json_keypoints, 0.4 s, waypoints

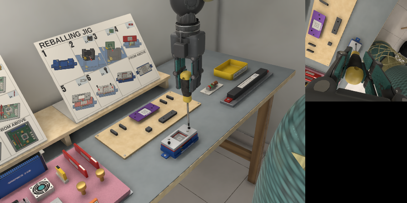R 517 -83 214, 0 1 -100, -95 -31 0, 31. Camera 32 380 570, 70 -48 -53, -60 -79 -9
{"arm": {"points": [517.3, -83.6, 333.9, 541.5, -74.8, 214.0, 493.1, -90.4, 213.9]}}

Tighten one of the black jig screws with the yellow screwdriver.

{"arm": {"points": [518.5, -84.3, 333.9, 526.3, -63.5, 214.1, 510.6, -103.3, 213.8]}}
